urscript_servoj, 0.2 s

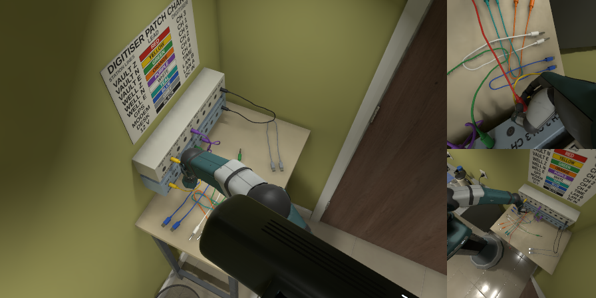R joints -66 52 74 32 -133, 378 617 975, 68 43 -60, -65 -2 -76, 1, tips 19 34 106, 19 57 108, 6 45 63. Torso joints 713. Base. Camera -107 192 2004, 49 29 -82, 46 -89 -4
servoj([-1.1454, 0.9156, 1.2994, 0.5588, -2.3155])
rq_move(252)
set_thumb([0.019, 0.034, 0.106])
set_index([0.019, 0.057, 0.108])
set_middle([0.006, 0.045, 0.063])
set_torso([0.713])
set_base([0.000, 0.000, 0.0000])

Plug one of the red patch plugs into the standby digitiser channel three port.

servoj([-1.1362, 0.9248, 1.2829, 0.5647, -2.3238])
rq_move(255)
set_thumb([0.019, 0.050, 0.097])
set_index([0.022, 0.041, 0.097])
set_base([0.000, 0.000, -0.0004])
